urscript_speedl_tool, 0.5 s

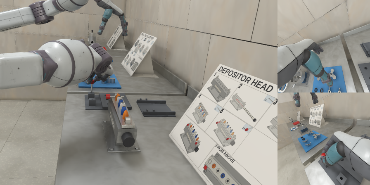R -182 307 1129, -51 71 48, 67 -1 74, 2, tips 21 41 153, 24 73 155, 9 54 85. L -125 101 1351, 0 100 0, -85 0 -53, 119, tips 21 13 152, 30 -130 154, 6 -130 154. Camera 399, 3 29 96, 100 -9 0

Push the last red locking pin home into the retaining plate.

speedl(in_tool([0.018, -0.113, -0.128, 0.01, -0.38, -0.28]), a=5) # right
rq_move(254) # right
set_thumb([0.000, 0.000, 0.000]) # right
set_index([0.000, 0.000, 0.000]) # right
set_middle([0.000, 0.000, -0.008]) # right
speedl(in_tool([0.000, 0.000, 0.000, 0.00, 0.00, 0.00]), a=5) # left
rq_move(0) # left
set_thumb([0.000, 0.000, 0.000]) # left
set_index([0.000, 0.000, 0.000]) # left
set_middle([0.000, 0.000, 0.000]) # left
